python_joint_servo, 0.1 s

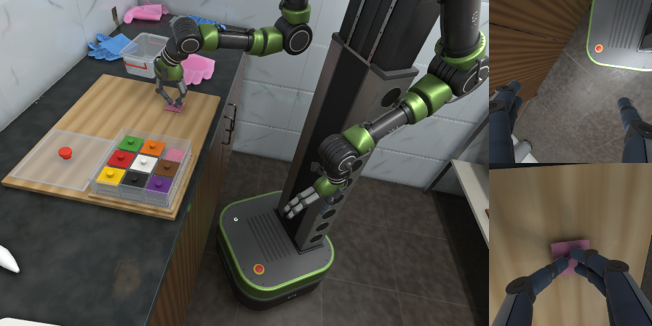R joints 0 -16 115 -18 -70 -146, 399 -247 902, -8 5 -100, -85 53 10, 4, tips 0 -11 145, 12 9 147, -12 12 147. L joints 2 -50 111 -1 -80 -2, 121 222 787, 38 0 -93, -93 0 -38, 126, tips 0 75 145, 12 -74 147, -12 -74 147. Torso joints 745. Base. Camera 597 633 1537, -35 -61 -71, -91 39 12
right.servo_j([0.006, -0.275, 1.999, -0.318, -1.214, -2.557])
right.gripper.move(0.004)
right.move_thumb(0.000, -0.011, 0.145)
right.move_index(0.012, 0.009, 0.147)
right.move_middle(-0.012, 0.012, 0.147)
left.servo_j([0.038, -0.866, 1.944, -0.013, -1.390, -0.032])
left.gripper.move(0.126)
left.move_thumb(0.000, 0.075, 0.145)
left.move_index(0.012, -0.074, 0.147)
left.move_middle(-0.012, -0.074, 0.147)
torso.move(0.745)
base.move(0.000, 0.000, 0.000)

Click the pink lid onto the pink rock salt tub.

right.servo_j([-0.038, -0.264, 2.024, -0.333, -1.265, -2.525])
right.gripper.move(0.000)
right.move_thumb(0.000, 0.001, 0.140)
right.move_index(0.012, 0.000, 0.142)
right.move_middle(-0.012, 0.002, 0.143)
left.servo_j([0.042, -0.866, 1.944, -0.014, -1.390, -0.037])
